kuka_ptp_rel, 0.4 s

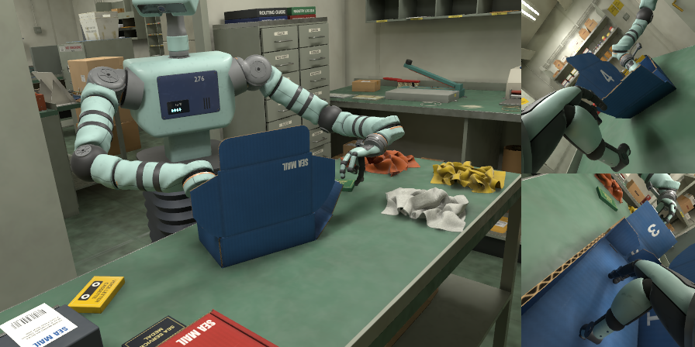R joints 57 30 -59 78 105 -66 -27, 478 -10 13, 1 2 -100, 1 100 2, 81, tips 14 -6 103, 17 89 104, 4 90 105. L joints 23 51 -7 80 139 -82 -50, 491 298 101, 19 -48 -86, -31 80 -52, 41, tips 13 -3 99, 13 -76 99, 5 -37 62. Torso joints 300. Base. Camera 1414 -355 510, -87 37 -32, 42 91 -7

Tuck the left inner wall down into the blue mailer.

R: GRIP(80.1)
L: GRIP(80.3)
L: SET_thumb({thumb_x 1.2, thumb_y 11.4, thumb_z 3.9})
L: SET_index({index_x 4.0, index_y -8.6, index_z 4.2})
L: SET_middle({middle_x -2.1, middle_y -46.8, middle_z 40.3})
